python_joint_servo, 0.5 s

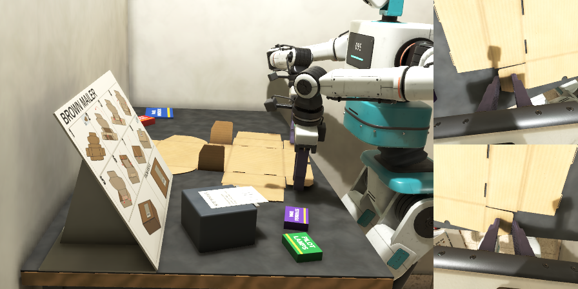R joints 73 36 -81 134 75 -86 106, 299 -53 868, 4 22 -97, -16 -96 -22, 30. L joints 98 78 -105 120 -82 75 -149, 360 297 868, -3 -22 -98, -16 -96 22, 29. Torso joints 330. Camera 624 1323 1282, -6 -95 -30, -100 4 4
right.servo_j([1.268, 0.627, -1.418, 2.340, 1.312, -1.503, 1.847])
right.gripper.move(0.030)
left.servo_j([1.706, 1.354, -1.841, 2.095, -1.423, 1.316, -2.608])
left.gripper.move(0.029)
torso.move(0.330)

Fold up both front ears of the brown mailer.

right.servo_j([1.338, 0.542, -1.347, 2.303, 1.408, -1.543, 1.895])
right.gripper.move(0.028)
left.servo_j([1.810, 1.323, -1.828, 2.132, -1.337, 1.377, -2.534])
left.gripper.move(0.028)
torso.move(0.331)
